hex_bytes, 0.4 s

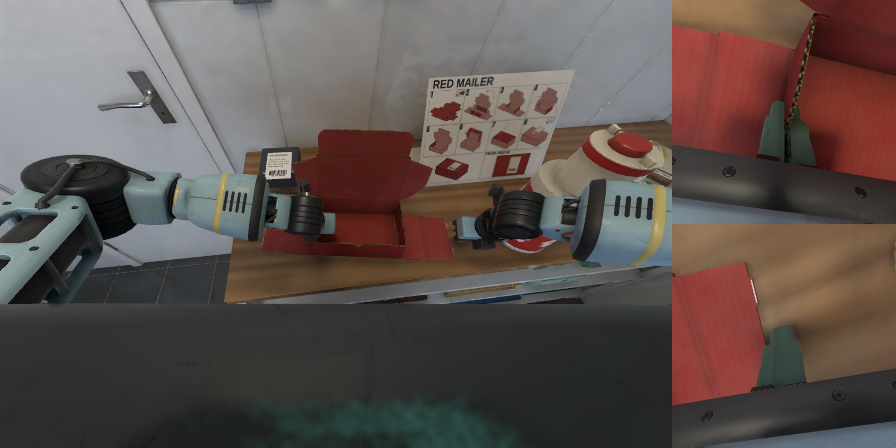R 338 532 298, 2 95 31, 100 -1 -5, 0. L -55 537 336, 2 89 45, 100 0 -5, 2. Base. Head 0 57. Camera 555, 0 84 54, 100 0 0

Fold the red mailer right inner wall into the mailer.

7DF7F4865800800800FFF800800800800800800FFF800800800800800
